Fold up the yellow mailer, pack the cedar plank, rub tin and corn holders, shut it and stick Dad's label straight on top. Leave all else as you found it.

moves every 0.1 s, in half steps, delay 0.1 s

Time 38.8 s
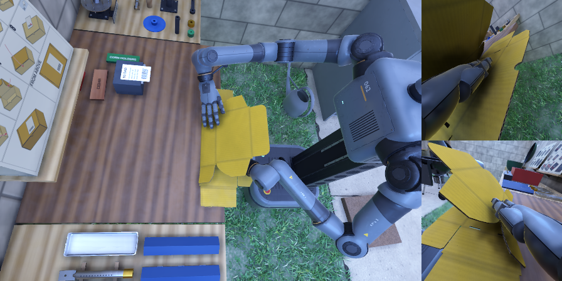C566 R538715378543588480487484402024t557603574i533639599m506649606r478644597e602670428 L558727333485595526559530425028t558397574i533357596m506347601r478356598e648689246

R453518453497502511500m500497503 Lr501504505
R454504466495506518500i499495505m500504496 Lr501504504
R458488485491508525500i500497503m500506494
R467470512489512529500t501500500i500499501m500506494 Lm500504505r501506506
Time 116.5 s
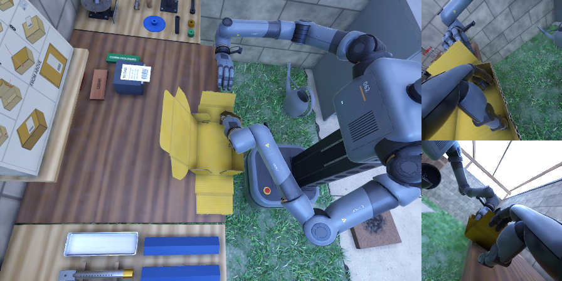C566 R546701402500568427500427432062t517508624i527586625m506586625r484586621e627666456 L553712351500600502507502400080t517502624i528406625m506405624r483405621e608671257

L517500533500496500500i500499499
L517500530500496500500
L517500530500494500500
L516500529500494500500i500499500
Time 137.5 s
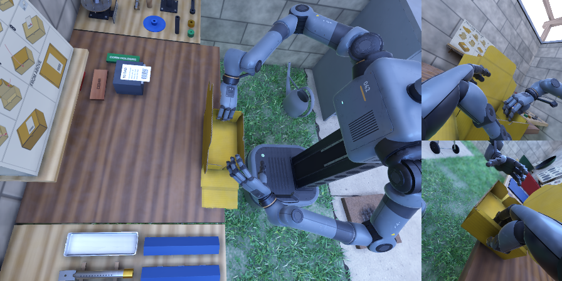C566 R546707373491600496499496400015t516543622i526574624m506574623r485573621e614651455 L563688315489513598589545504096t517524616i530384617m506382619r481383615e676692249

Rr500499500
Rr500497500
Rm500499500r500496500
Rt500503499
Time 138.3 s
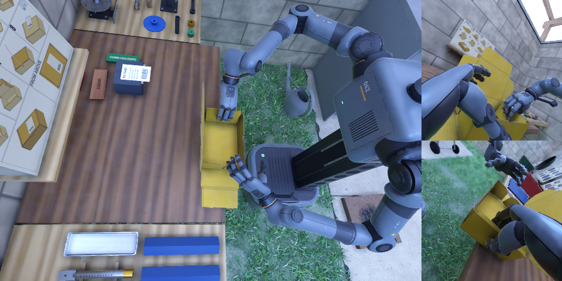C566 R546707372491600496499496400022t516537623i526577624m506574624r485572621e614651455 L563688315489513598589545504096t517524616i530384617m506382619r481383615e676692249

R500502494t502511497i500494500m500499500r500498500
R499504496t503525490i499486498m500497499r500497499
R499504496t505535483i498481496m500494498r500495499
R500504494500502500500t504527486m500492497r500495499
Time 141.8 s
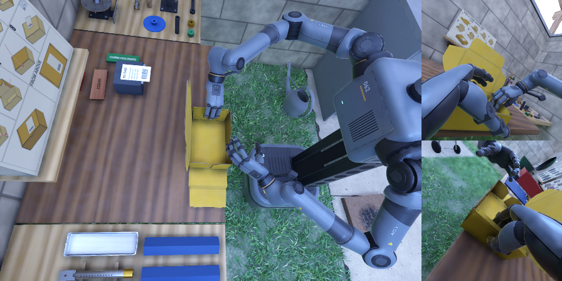C566 R532708374491600496502496400009t516545621i526571624m506571624r485570621e607653447 L561686332486518597592538506096t517512622i528401625m506399625r482398621e662682236

L490492562495492491500t500491502i499512500m500512500r501513500
L490492562495494491500t500490501i499512500m500512500r501513500
L491490566496496490500t500490500i499511500m500512500r501512500
L491490566496496490500t500489500i499512500m500511500r501511500
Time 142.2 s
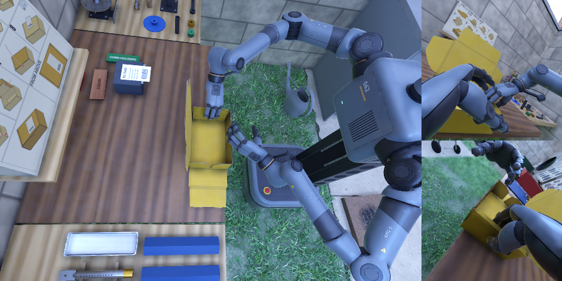C566 R532708374491600496502496400009t516545621i526571624m506571624r485570621e607653447 L558684346482521596594533510074t517504624i527414625m506414625r484413621e635664229

L490492568495496491500t500488500i500505500m500505500r500505500
L485498566495496494500t500488500i500505500m500504500r500504500
L483506563496498496500t500489500i500502500r500502500
L480512560t499500500i500502500m500501500
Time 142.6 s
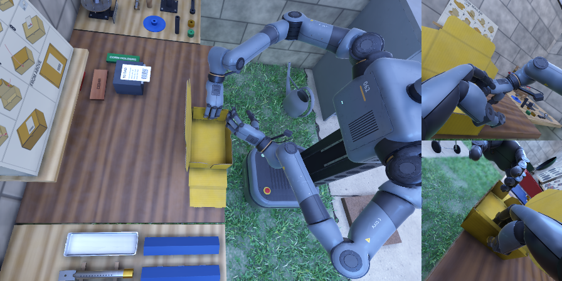C566 R532708374491600496502496400009t516545621i526571624m506571624r485570621e607653447 L555683362480525595595527513050t517490624i526423625m506424625r485423621e616662240

L479514556499500499500t500492499i499507499m500503499
L488522534t500498500i500501500m500501500
Rt503519491m500492497r500495499 L495530510t500495500m500499500
L499528499t500494500i500501500m500499501
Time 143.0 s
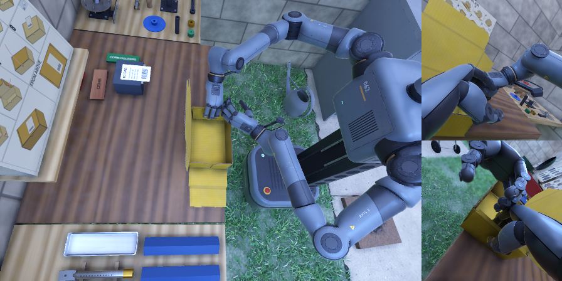C566 R532708374492600496502496400009t516545621i526571624m506571624r485570621e606653447 L552688372480526594596526513040t517484623i526427625m506428624r485426621e612667248

L497522497t500498500i500498500m500497501
L496518498501500499500t500499500i500499500m500496501
L499516499
Rt504521490i499484495m500491497r500495499 Lm500495500
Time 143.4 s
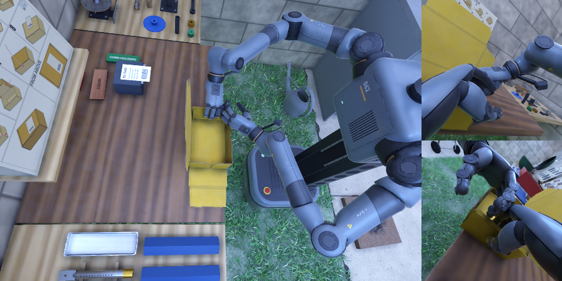C566 R532708374492600496502496400009t516545621i526571624m506571623r485569621e606653447 L552692372480526594596526513038t517481623i526426625m506427624r485425621e613670249

Lm500495500
hold
L496506498m500495501
Rt503518492i499486497m500493498r500496499
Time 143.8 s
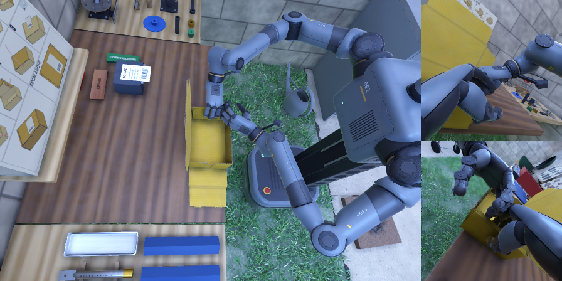C566 R532708374492600496502496400009t516545621i526570624m506570623r485569621e606653447 L552692372480526594596527513039t517481624i526425625m506426624r485424621e613670249

Rt502511496i500490498m500495499r500497499 L497508497r500500501
R503498500t501506498i500494499m500497499r500498500 L500510497
Rt501504499i500496499m500498499 L501510499500500497500r500501501
Rt501502499i500497499m500499499r500499500 L501512499m500496500
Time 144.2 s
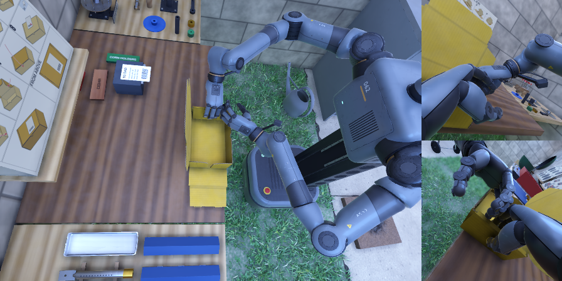C566 R532708374492600496502496400011t516543622i526571624m506570624r485569621e606653447 L552692372480526594595527513040t517481624i526425625m506424625r485423622e614670249

R503498500t501501500i500498500 Lm500497500r500502500
Rt501501500i500499500m500499500 L500514497m500498500
R500498500t501501500m500500501 L499516496r500504499
L497516497m500499500
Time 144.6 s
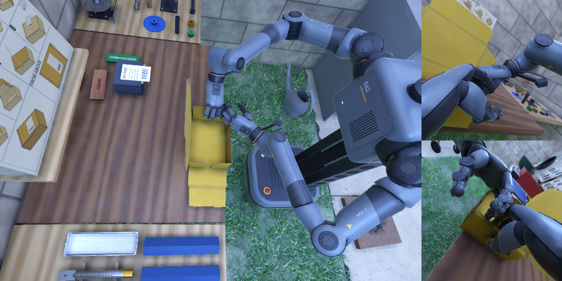C566 R532707374492600496502496400014t516541623i526572625m506571624r485569621e606653447 L553692372479526594595528513041t517482624i526425625m506423625r485422622e614671249

R501498501i500499500 L499518499
Rt501501500 L499520499r500505499
Lm500499500
Lm500500499
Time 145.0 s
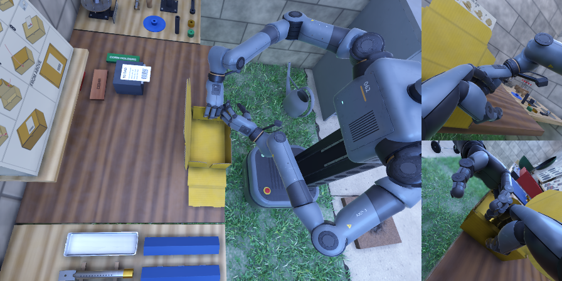C566 R532707374492600496502496400015t516541623i526572625m506571625r485569621e606653447 L553692372479526594595529513041t517482624i526425625m506424625r485423621e614671249

Lm500501500r501506499
hold
Rt500504498i500497499m500498499 L500514497t500503500i500496500m500496501r500503500
Rt501515494i500491498m500495498 L509492497t500509500i501491500m500489500r500496500
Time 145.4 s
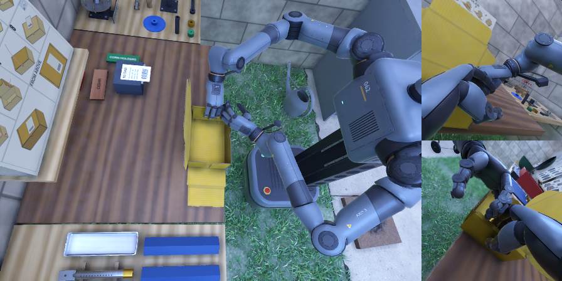C566 R532707374492600496502496400014t517541623i526572625m506571624r485569621e607653447 L553692372479526594595528513041t517482624i526425625m506425625r485423621e614671249

Rt503526488i499485496m500492497r500497499 L516466493t500514500i501486500m500483500r499489500
R500498500t504529485i499483495m500491497r500496499 L525448474t500517500i502483500m500479499r499486501
Rt504524487i499484495r500495499 L530450453501502499500t500517500i502482500m500479499r498480500
Rt504521488i499484495m500492497 L520472445503506503500t500518498i501486499m500481499r498480500
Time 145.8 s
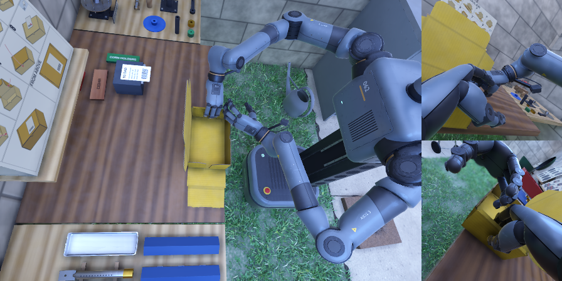C566 R532707374491600496502496400003t516548620i526569624m506568623r486568620e607653448 L557684367480526594596526513079t517500624i528406625m506403624r483408622e615663242

Rt504521489r500495499 L504494449504510504500t500518496i502484496m500485498r498480497
L497504450505512506500t500516494i502483492m500486494r499485495
R501502501r500495499 L496504449504514507500t500519492i502484492m500486491r499486492e556514469
R516500502e508492512 L496504449504514507500t500518489i502483488m500487490r498481487e560522476
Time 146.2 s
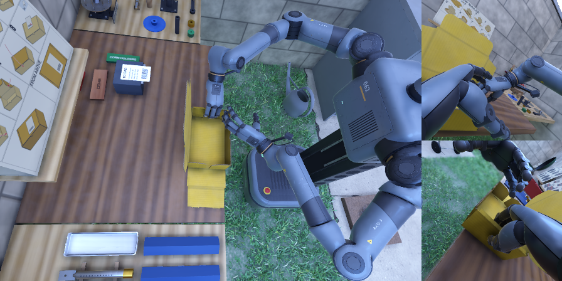C566 R532707374491600496502496400003t516548620i525568624m506568623r486567620e607653448 L558683356487523597595529505096t517520618i530386619m506384619r481387617e625662233

R530498502500498500500 L496504449505512506500t500516489i502484488m500487490r498485489
R535498502500496500500 L497504450505510506500m500489492
R534500504500496500500 L497506450505512506500t500505495r499495495
R534500504500496500500 L496508449504512504500m500497497
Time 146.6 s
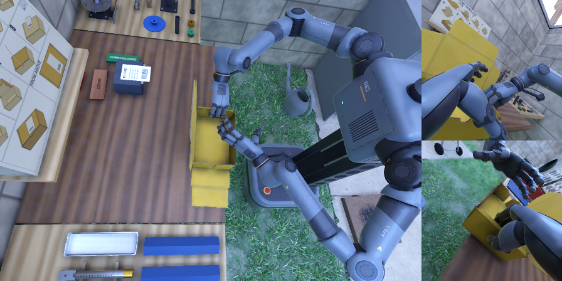C566 R538707374491600496504496400003t516548621i525568624m506568623r486566620e610652451 L558684346495520598594533498096t517536608i532371607m506371609r480372606e636668231

R532500502 L493512446504510504500
R520500501500498500500 L492512450504508504500
L490514452504510504500
R500500500 L489512453504510504500
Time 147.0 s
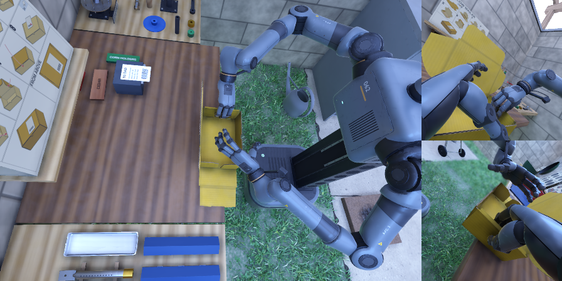C566 R544707375491599495506496400003t516548621i525568624m506568623r486566620e613651454 L556686334503517598592537490096t517536607i532370607m506369607r480370604e653685240

L489512453504510504500e504518519
L490514454503510506500e495510513
L489512456504510504500
L489512456504510504500
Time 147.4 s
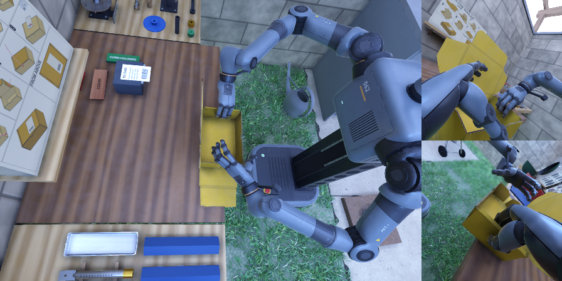C566 R544707375491599495506496400003t516548621i525568624m506568623r486566620e613651454 L553689324510515598590540485096t517536607i532370607m506369607r480370604e653689244

L491512459503510503500
L495508474501506501500
hold
hold
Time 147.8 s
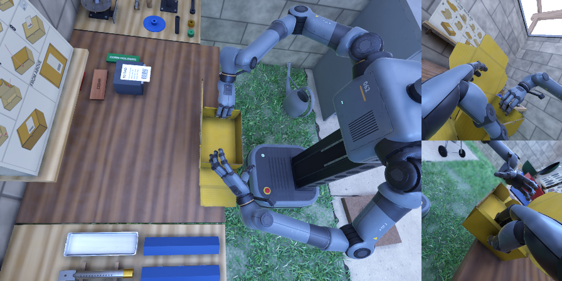C566 R544707375491599495506496400003t516548621i525568624m506568623r486566620e613651454 L552691318514514598589542481096t517536607i532370607m506369607r480370604e652689245

hold
R487500501 L507476502499496499500t500498501i500504503m500503503r500502503
R475500499 L514454503496492496500t500494505i499510507m500508507r501508507
R470498501 L515456519495488494500t500489509i498513510m500511510r501512510
R470498501 L513470537495486494500t500489508i499512509m500512509r501513510
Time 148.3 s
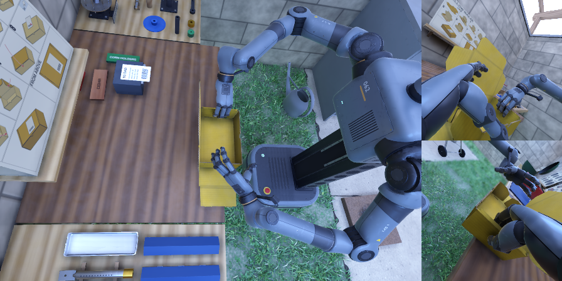C566 R540707375491600495506496400003t516548621i525568624m506568623r486567621e610652452 L554685319511516598590540484096t517533610i531376611m506374612r480374608e655686240

R470498501 L510484551497486494500t500489507i499510508m500512509r501512508e501476475
R472500502 L507496557497488494500t500491504i499511507m500513507r501512508
R482500501t505521489i499484495r500495498 L507498560495488494500i499512507m500512506r501513505
L507498560495488494500t500496501i499514504m500513503r501512503
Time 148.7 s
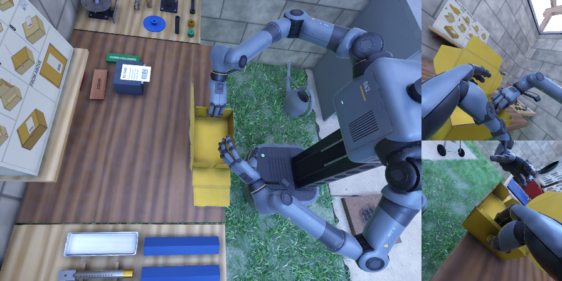C566 R534707375491600495506496400003t516548621i525568624m506568623r486567621e607653448 L556682330502518598593535492096t517520619i530389621m506389622r482389619e652679234

L508496561496488496500t500495502i499513502m500511501r501512501
L508496561496488496500t500493504i499509501m500511501r501512500
R500500500 L507498557497488494500t500490504i499509500m500513500r501512500e403408484
L505500555496486493500t500490503i499512500m500512500r501512500e418442509
